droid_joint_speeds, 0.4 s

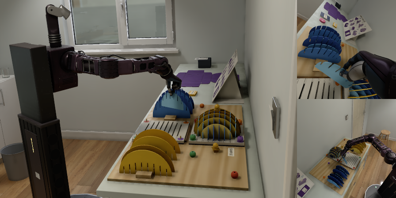R joints 74 103 -78 97 97 -49 -9, 382 -517 181, -1 -2 -100, 100 2 -1, 0, tips 17 32 104, 17 44 105, 5 33 54, -8 32 49, -18 32 46. Torso joints 692. Base. Camera -858 -1655 683, 65 70 -30, 72 -70 -6

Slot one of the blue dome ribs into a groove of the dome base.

[-0.17, 0.21, 0.09, 0.14, -0.75, -0.05, 1.35, 1.00, 0.000, 0.000, 0.000, 0.000, 0.000, 0.000, 0.000, 0.000, 0.000, 0.000, 0.000, 0.000, 0.000, 0.000, 0.000, -0.001, 0.000, 0.000, 0.000]
